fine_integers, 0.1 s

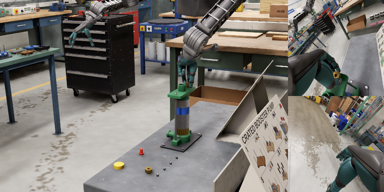R 612 -173 290, 0 0 -100, 100 0 0, 96, tips 15 -12 123, 21 106 124, 4 106 125, -13 107 122. L 246 588 236, 1 0 -100, -2 100 0, 17, tips 17 -29 124, 24 -59 125, 6 -62 125, -10 -40 62. Base. Camera 769 2034 663, -21 -93 -30, -97 23 -2
61162,-17336,29019,-22206,-22215,7,9600,1496,-1204,12306,2110,10565,12424,396,10633,12532,-1253,10669,12162,24644,58826,23646,-307,31346,47,1719,1655,-2869,12421,2432,-5940,12502,632,-6234,12514,-980,-4044,6248,0,0,0

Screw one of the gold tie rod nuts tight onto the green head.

61214,-17362,29059,-22204,-22216,1,9600,1492,-1200,12307,2112,10562,12425,393,10631,12533,-1256,10666,12164,24843,58715,23646,7018,30547,21,219,1588,-4464,11878,2287,-5196,12248,538,-5388,12169,-980,-4044,6015,-4,0,-4
